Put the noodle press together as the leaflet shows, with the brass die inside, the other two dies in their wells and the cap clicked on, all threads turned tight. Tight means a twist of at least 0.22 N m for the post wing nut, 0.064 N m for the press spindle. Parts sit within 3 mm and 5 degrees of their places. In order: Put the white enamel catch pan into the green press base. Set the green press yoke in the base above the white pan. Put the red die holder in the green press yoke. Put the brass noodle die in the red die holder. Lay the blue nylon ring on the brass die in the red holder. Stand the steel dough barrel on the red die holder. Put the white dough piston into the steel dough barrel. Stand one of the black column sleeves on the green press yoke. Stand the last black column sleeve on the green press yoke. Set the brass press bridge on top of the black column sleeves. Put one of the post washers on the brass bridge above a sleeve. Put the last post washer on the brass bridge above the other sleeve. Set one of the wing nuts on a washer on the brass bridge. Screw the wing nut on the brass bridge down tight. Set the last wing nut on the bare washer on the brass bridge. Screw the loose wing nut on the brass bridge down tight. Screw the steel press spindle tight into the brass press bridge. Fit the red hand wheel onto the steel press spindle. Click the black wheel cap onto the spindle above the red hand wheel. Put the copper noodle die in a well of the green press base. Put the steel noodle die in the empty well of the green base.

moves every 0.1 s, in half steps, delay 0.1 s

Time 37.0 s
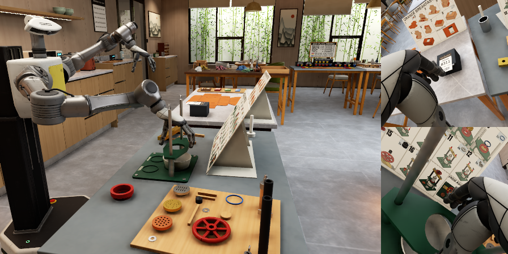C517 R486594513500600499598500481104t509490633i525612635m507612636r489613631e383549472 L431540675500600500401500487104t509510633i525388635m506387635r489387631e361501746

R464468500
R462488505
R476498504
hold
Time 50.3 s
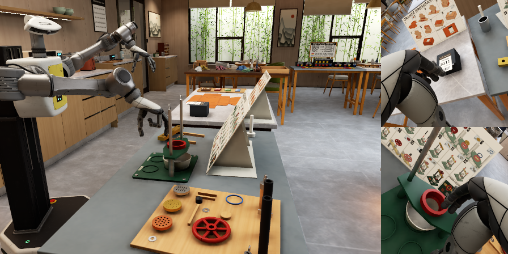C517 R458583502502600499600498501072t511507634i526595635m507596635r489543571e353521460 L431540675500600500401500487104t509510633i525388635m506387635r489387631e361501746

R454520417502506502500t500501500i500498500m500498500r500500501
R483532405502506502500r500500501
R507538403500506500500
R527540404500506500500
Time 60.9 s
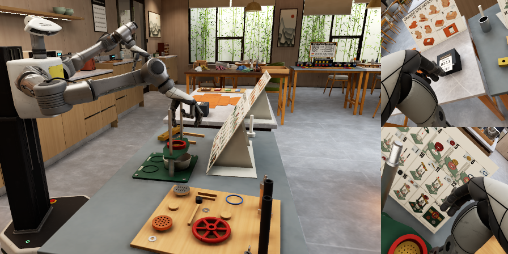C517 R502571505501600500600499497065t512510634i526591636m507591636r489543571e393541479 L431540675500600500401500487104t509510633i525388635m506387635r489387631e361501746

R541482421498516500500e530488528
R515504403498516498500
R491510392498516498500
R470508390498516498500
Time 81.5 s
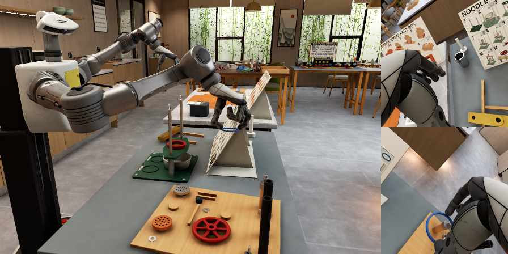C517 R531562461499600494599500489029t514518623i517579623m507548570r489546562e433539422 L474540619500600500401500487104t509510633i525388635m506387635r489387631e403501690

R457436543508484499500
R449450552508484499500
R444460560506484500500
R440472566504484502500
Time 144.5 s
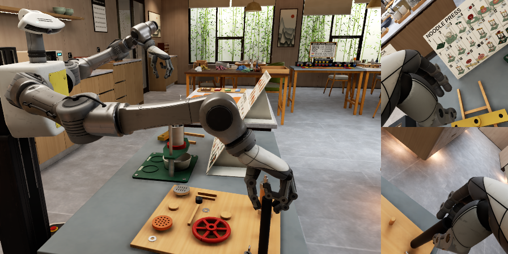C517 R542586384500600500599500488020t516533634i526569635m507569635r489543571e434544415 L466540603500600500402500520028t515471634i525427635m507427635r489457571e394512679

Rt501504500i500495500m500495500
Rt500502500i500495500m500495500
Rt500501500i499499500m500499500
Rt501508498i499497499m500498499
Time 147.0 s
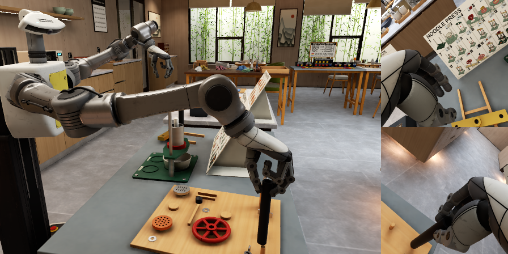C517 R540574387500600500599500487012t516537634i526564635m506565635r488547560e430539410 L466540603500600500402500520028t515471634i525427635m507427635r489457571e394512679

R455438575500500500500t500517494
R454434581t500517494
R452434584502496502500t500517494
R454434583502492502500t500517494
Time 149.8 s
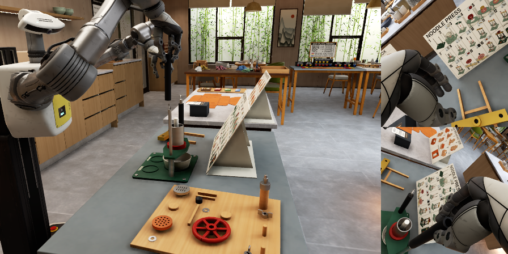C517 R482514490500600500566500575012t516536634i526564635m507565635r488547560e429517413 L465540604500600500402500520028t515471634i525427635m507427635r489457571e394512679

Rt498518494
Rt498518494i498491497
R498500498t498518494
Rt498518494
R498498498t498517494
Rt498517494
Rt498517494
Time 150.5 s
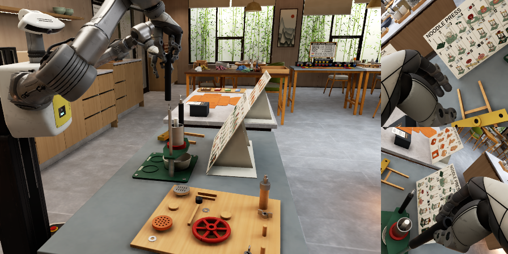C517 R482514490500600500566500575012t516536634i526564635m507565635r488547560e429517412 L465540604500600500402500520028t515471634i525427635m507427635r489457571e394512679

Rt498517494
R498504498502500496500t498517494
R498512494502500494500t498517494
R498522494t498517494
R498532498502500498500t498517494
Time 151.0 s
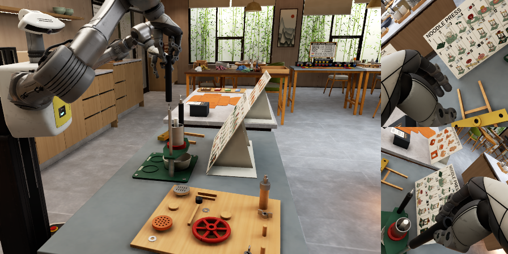C517 R482516489502600501566498575012t516536634i526564635m507565635r488547560e427519410 L465540604500600500402500520028t515471634i525427635m507427635r489457571e394512679

R498532500t498517494
R496524500t498517494
R496514500t498517494
Rt498517494
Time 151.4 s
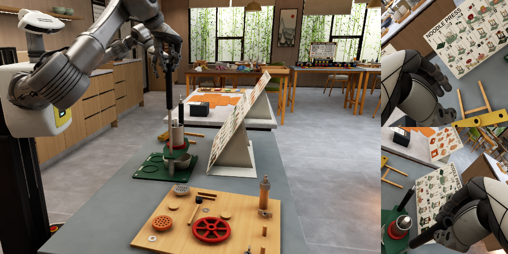C517 R482522489503600501566497575012t516536634i526564635m507565635r488547560e425522408 L466540604500600500402500520028t515471634i525427635m507427635r489457571e394512679

R498498500t498517494m499491496
Rt497517494
Rt497517494
R498516500t497517494
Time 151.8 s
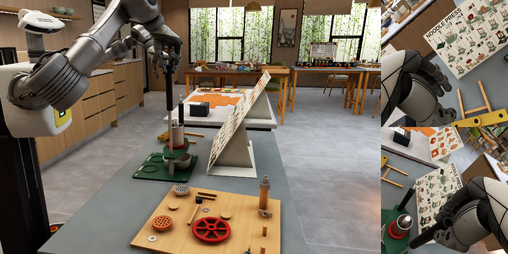C517 R482523489503600501566497575012t516536634i526564635m506564635r488547560e425522408 L465540604500600500402500520028t515471634i525427635m507427635r489457571e394512679

R498542500t497517494
R498558498t497517494
R496564498t497517494
R498564498t497517494
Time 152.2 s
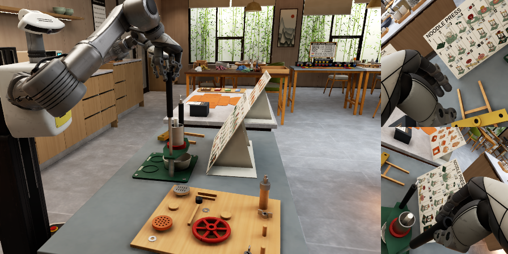C517 R482532489503600501566497575012t516536634i526564635m506564635r488547560e422527405 L466540604500600500402500520028t515471634i525427635m507427635r489457571e394512679

R498564500t497517494
R498564500t497517494
R496566500t497517494e485524487
R496566500t497517494
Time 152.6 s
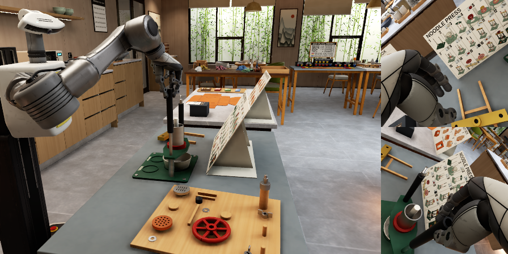C517 R482547489503600501566497575012t516536634i526564635m506564635r488547560e419533402 L465540604500600500402500520028t515471634i525427635m507427635r489457571e394512679

R496564500t497517494
R498556500t496517494
R498548498t496517494
R498536500t496517494
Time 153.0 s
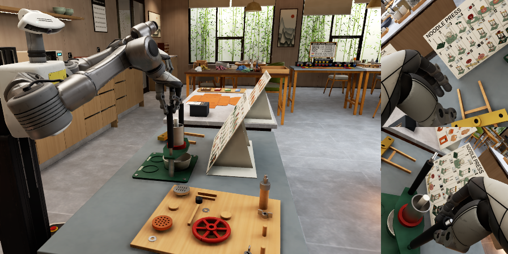C517 R482560489503600501566497575012t516536634i526564635m506564635r488547560e416538400 L465540604500600500402500520028t515471634i525427635m507427635r489457571e394512679

R498526500t496517494
R498512500t496517495
Rt496517494
Rt496517494
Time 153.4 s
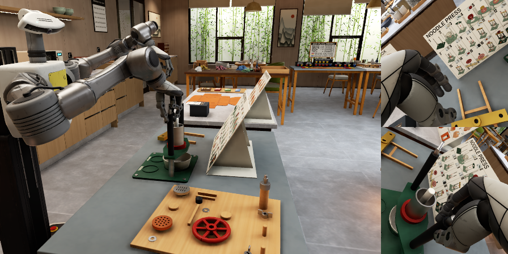C517 R482565489503600501566497575012t516536634i526564635m506564635r488547560e416540399 L465540604500600500402500520028t515471634i525427635m507427635r489457571e394512679

Rt496517494
R498498500t496515495i499491497m500492496
Rt498507498i499496499m500496499
Rt500499500i499500500m500500501
Ri499501500m500501500
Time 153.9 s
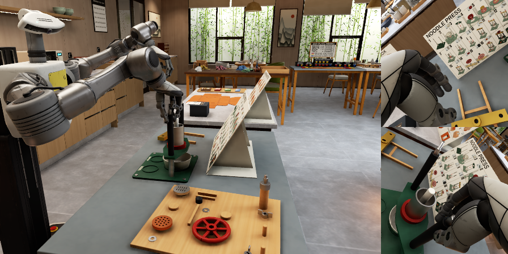C517 R482565489503600501566497575015t516535634i526566636m506566636r488547560e416540399 L465540604500600500402500520028t515471634i525427635m507427635r489457571e394512679

Ri500501500
Rt500499500i500501500m500501499
Rt500498500i500502500m500502500
Rt499494500i500506500m500506500r500499502
Rt499493500i500510499m500509500r500498505
Ri500507500m500506500r500499506
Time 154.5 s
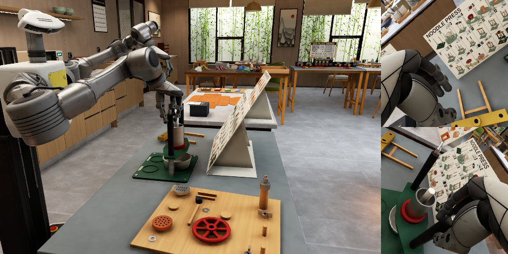C517 R482565489503600501566497575027t515529634i526572636m506572635r488546562e416540399 L465540604500600500402500520028t515471634i525427635m507427635r489457571e394512679

Ri500503500r501499506
Rr501499505
Ri500499500r500498504 Lt500502500i500498500m500499500
R498486498r500499503 L502516502500502500500t499505500i500495500m500495500
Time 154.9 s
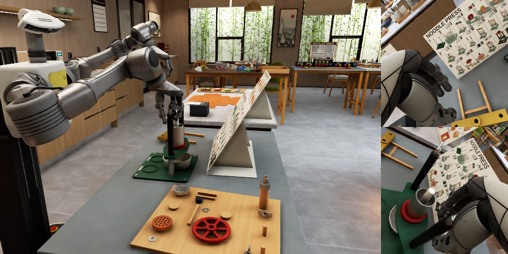C517 R482565489503600501566497575032t515527634i526575636m506575635r489544570e416540399 L465540604500600500402500520029t515472634i525427635m507427635r489457571e394512679

R500470498 L506540506500504500500t499508500i500492500m500492500
R520458493500504500500 L511564511500506500500t498510500i500490500m500490500
R543452483498508500500 L513582515500508500500t498510500i500490500m500490500
R562450472498514500500 L515592517500510500500
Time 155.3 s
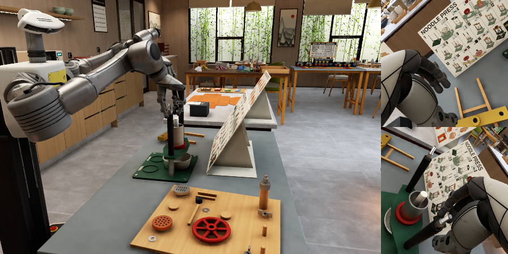C517 R489556486502600501569498572032t515527634i526575636m506575635r489544571e419537401 L469556606499600500403499525054t513484634i525414635m507414635r489457571e393518681

R574446463500522500500 L515594517500512498500
R571452453500526502500 L515592517500512498500
R561462448498528502500 L513590519500512500500
R549468432498528500500 L513592517498512500500
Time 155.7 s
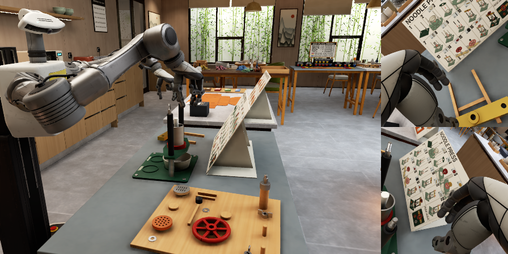C517 R504547476500600501581500558032t515527634i526575636m506575635r489544571e424533405 L472576610499600500406499534058t513486634i525412635m507412635r489457571e392528683

R538470417498526500500 L513594517498512498500
R528470418498522500500 L513592515500510498500
R523470432500514498500 L513590515500510498500
R515480457 L509578511
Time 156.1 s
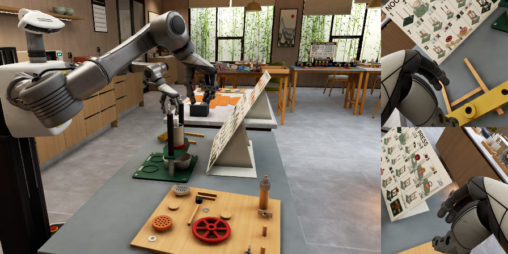C517 R510541461500600501588500547032t515527634i526575636m506575635r489544571e422530404 L475594612500600500409500541058t513486634i525412635m507412635r489457571e391538684

R505492484498502500500 L505560508500502500500
L500534504
R496498500 L498514502
hold
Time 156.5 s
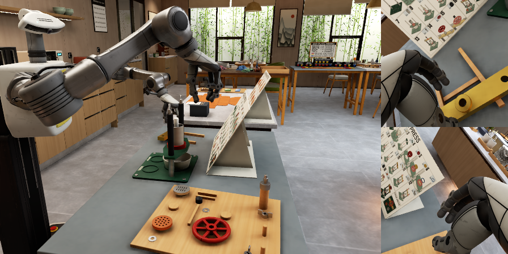C517 R510541459500600500589500546032t515527634i526575636m506575635r489544571e422530404 L476603614500600500409500542058t513486634i525412635m507412635r489457571e391543684

hold
hold
hold
L495518488500502498500
L491540481
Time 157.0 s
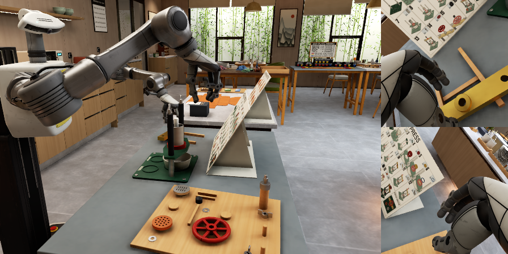C517 R510541459500600500589500546032t515527634i526575636m506575635r489544571e422530404 L476604613500600500409500542058t513486634i525412635m507412635r489457571e392544684

L493550484e512522493
L495548492
L498536498
L498524500
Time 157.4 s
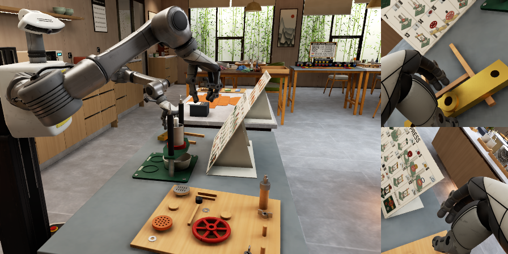C517 R510541459500600500589500546032t515527634i526575636m506575635r489544571e422530404 L475614610500600500410500543058t513486634i525412635m507412635r489457571e393548683

L498512500
hold
R498498500
Lt500497500i500502500m500502500
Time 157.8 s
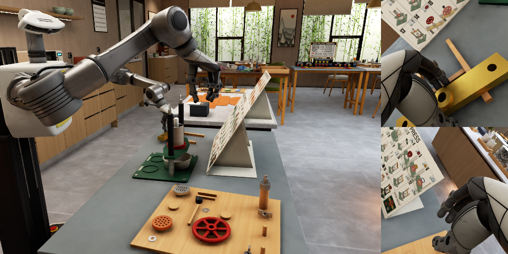C517 R510541459500600500589500546032t515527634i526575636m506575635r489544571e422530404 L475617611500600500409500543058t513486634i525412635m507412635r489457571e393549683

Lt501494500i500505500m500505500
Lm500505500
Lt501496500i500505500m500505500
Lt501496500i500504500m500505500
Li500504500m500505500
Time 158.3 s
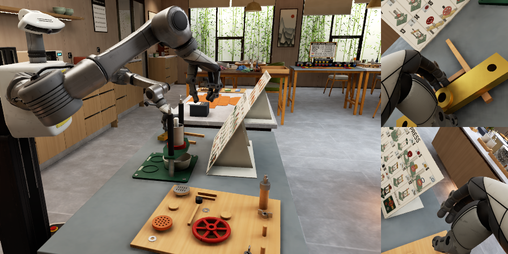C517 R510541459500600500589500546032t515527634i526575636m506575635r489544571e422530404 L475617611500600500410500543046t514480634i525418635m507419635r489457571e393549683

Lt501497500i500504500m500505500
Lt501496500i500504500m500505500
Li500504500m500505500
Lt501496500i500504500m500501500
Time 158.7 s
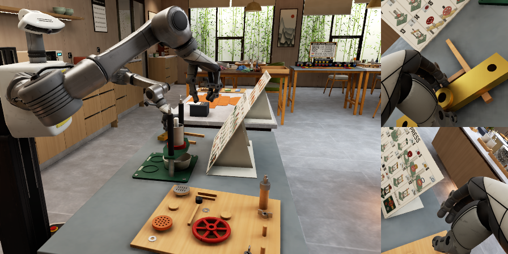C517 R510541459500600500589500546032t515527634i526575636m506575635r489544571e422530404 L475617611500600500410500543036t514476634i525424635m507424636r489457571e393549683

Lt500499500i500499500m500501499
Lt501488498i499505499m500507498r500500499
Lt502476494i499511498m499513496r500500497
Lt503469490i499515496m499516494
Lt503470490r500500497
Lt503469490i498516496m499517494r500500497
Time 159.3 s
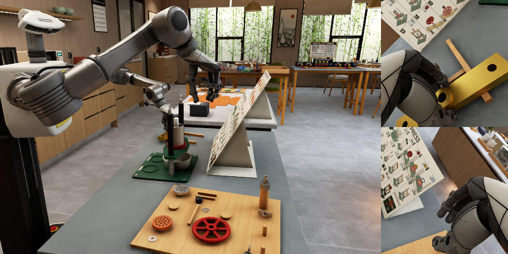C517 R510541459500600500589500546032t515527634i526575636m506575635r489544571e422530404 L475617611500600500410500543032t515474634i526425635m507425635r489457568e393549683

Lt503469490r500500497
Lt503469490r500500497
Lt503469490r500499497
L498496500t503469490r500499497
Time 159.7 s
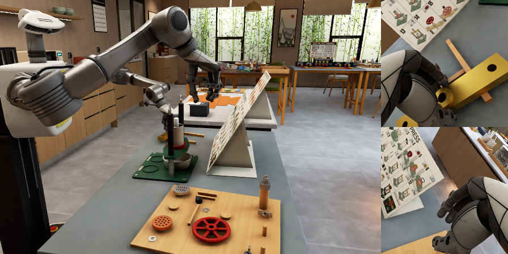C517 R510541459500600500589500546032t515527634i526575636m506575635r489544571e422530404 L475617610500600500410500543032t515474634i525426635m506426635r489456564e393549683

L498478498t503469490r500499497
L497456492t503469490
L502428472t503468489r500499499
L505404452t503468489r499498499
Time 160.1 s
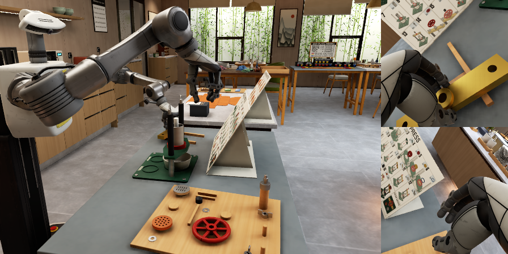C517 R511541459500600500589500546032t515527634i526575636m506575635r489544571e422530404 L475610608500600500409500542032t514474634i525426636m506426636r489455561e394546682

L508398435t503468489
L509402429t502468489
L507406427t502468489
L505404427t502468489
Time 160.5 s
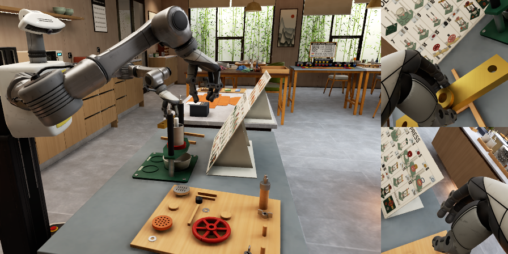C517 R511541459500600500589500546032t515527634i526575636m506575635r489544571e422530404 L478589592500600500409500542032t514474634i525426636m506426636r489453560e405539676

L505404427500498500500t502468489
L503404428500496500500t502469489
L503406428500494498500t502468489
L503408430500494498500t502469489
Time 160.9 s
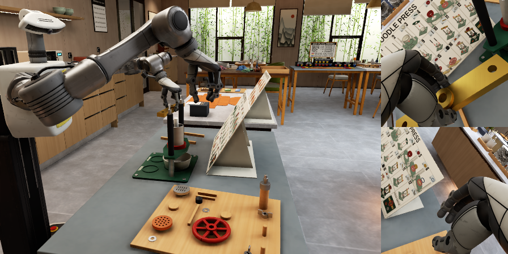C517 R511541459500600500589500546032t515527634i526575636m506575635r489544571e422530404 L479570576501600500408501539032t515474634i525426636m506426636r489453560e417531666

L503408428500492500500t502469489
L501408426500492500500t502469489
L501412424500492500500t502469489
L503416422500492498500t502469489
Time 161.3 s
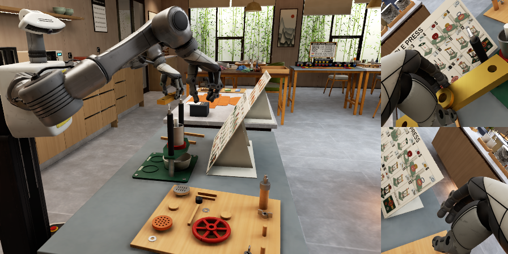C517 R511541459500600500589500546032t515527634i526575636m506575635r489544571e422530404 L480555562500600500406500534032t515474634i525426636m506426636r489453560e427520652

L504420416500490498500t501469489
L506428411500490498500t501469489
L507440405500492498500t501469489
L509454401500492498500t501469489
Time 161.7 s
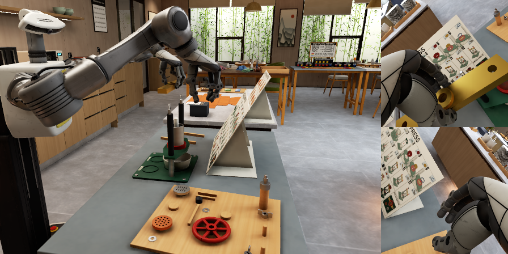C517 R511541458500600500589500546032t515527634i526575636m506575635r489544571e422530404 L482541542500600500404500528032t515474634i525426636m506426636r489453560e435509632

L511472399500492498500t501469489
L513488397498492498500t501469489
L515504403498492498500t501469489
L514516415498494498500t501469489
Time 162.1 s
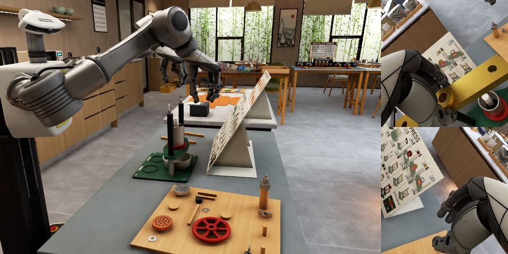C517 R511541458500600500589500546032t515527634i526575636m506575635r489544571e422530404 L485540520500600500402500522032t515474634i525426636m506426636r489453560e440505609

L508522443t501469489
L502522474t501469489
L500510496t501469489
Lt501469490
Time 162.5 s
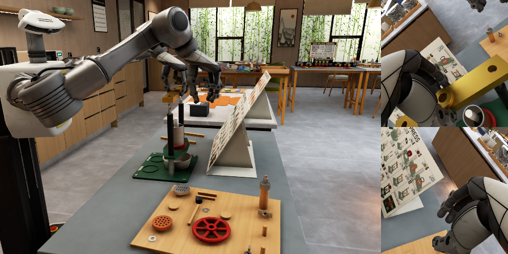C517 R511541459500600500589500546032t515527634i526575636m506575635r489544571e422530404 L487546511500600500402500521032t515474634i525426636m506426636r489453560e442507601

L496490504500498498500t500469490
Lt500469489
Lt500469489
Lt500469489
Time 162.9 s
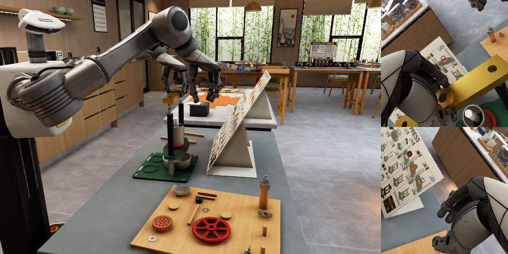C517 R511541458500600500589500546032t515527634i526575636m506575635r489544571e422530404 L487546511501600500402501520032t515474634i525426636m506426636r489453560e442507601

L498498504496502500500t500469489
L498508504494504500500t500469489
L498520504t500469489
L496524502t500469489
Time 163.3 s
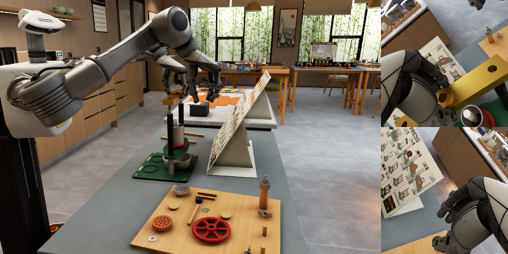C517 R511541459500600500589500546032t515527634i526575636m506575635r489544571e422530404 L488550511500600497402501521032t515474634i525426636m506426636r489453560e443510603

L494520500t500469489
L494512502t500469489
L496502502t500469489
Lt500469489m500516493
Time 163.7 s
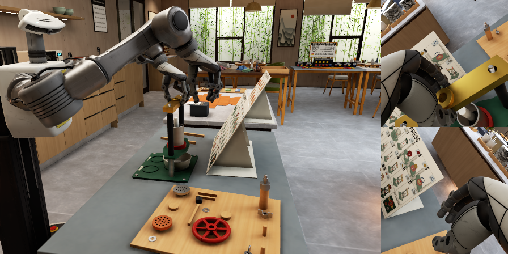C517 R511541459500600500589500546032t515527634i526575636m506575635r489544571e422530404 L487555511500600497402501521032t515474634i525426636m506426636r489453560e443512604

Lt500469490
L496488502t499469489
Lt499469489
Lt499469489
L496488502t499469489
Lt499469489
Lt499469489
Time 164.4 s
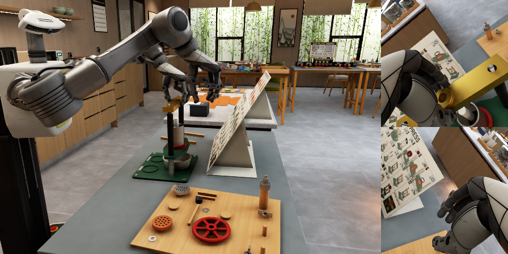C517 R511541459500600500589500546032t515527634i526575636m506575635r489544571e422530404 L487555511500600497402501521032t515474634i525426636m507426636r489453560e443512604

Lt499469490
Lt499469490
Lt499469489
L496492502t499469489
L496498502t499469489
L496504504t499469490
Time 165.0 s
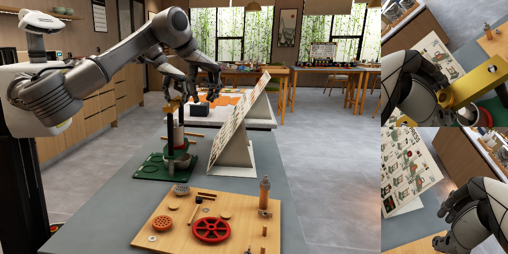C517 R511541459500600500589500546032t515527634i526575636m506575635r489544571e422530404 L487555511500600497402501521032t515474634i525426636m507426636r489453560e443512604

L496504504t499469490
L496500502t499469490
Lt499469490
Lt499469489
